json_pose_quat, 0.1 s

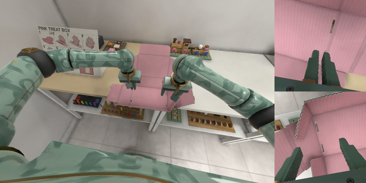R 457 -109 895, 13 0 -99, -2 100 0, 69. L 497 95 858, 6 -13 -99, -1 99 -14, 8. Base. Head 10 55. Camera 149 12 1331, 56 10 -82, 17 -99 0
{"right": {"position": [0.457, -0.109, 0.895], "rotation": [0.063, -0.012, 0.998, -0.001], "gripper": 0.069}, "left": {"position": [0.497, 0.095, 0.858], "rotation": [0.029, -0.007, 0.997, -0.068], "gripper": 0.008}, "base": [0.000, 0.000, 0.000], "head": [0.169, 0.967]}

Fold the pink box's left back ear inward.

{"right": {"position": [0.482, -0.072, 0.871], "rotation": [0.010, -0.012, 1.000, -0.001], "gripper": 0.084}, "left": {"position": [0.510, 0.143, 0.866], "rotation": [0.047, -0.030, 0.987, -0.148], "gripper": 0.000}}
